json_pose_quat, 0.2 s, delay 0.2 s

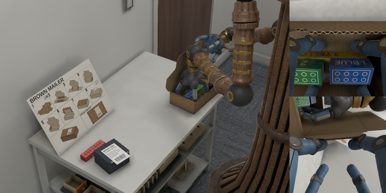R 562 95 160, -32 95 -4, 65 25 72, 64, tips 0 -41 179, 41 0 179, 0 42 179, -42 0 179. L 387 249 21, 0 0 -100, -94 35 0, 78, tips 0 48 179, 48 0 179, 0 -49 179, -49 0 179. Base. Camera -1182 1297 1445, 72 -35 -60, -45 -89 -1
{"right": {"position": [0.562, 0.095, 0.160], "rotation": [0.361, -0.159, -0.703, -0.592], "gripper": 0.064, "thumb": [0.000, -0.041, 0.179], "index": [0.041, 0.000, 0.179], "middle": [0.000, 0.042, 0.179], "ring": [-0.042, 0.000, 0.179]}, "left": {"position": [0.387, 0.249, 0.021], "rotation": [0.002, -0.568, 0.823, -0.001], "gripper": 0.078, "thumb": [0.000, 0.048, 0.179], "index": [0.048, 0.000, 0.179], "middle": [0.000, -0.049, 0.179], "ring": [-0.049, 0.000, 0.179]}, "base": [0.000, 0.000, 0.000]}

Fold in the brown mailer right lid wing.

{"right": {"position": [0.524, 0.107, 0.159], "rotation": [0.366, -0.161, -0.700, -0.592], "gripper": 0.065, "thumb": [0.000, -0.042, 0.179], "index": [0.042, 0.000, 0.179], "middle": [0.000, 0.043, 0.179]}, "left": {"position": [0.387, 0.249, 0.014], "rotation": [0.000, -0.570, 0.821, -0.001], "gripper": 0.079, "index": [0.051, -0.003, 0.180], "middle": [-0.001, -0.050, 0.180], "ring": [-0.050, 0.000, 0.179]}}
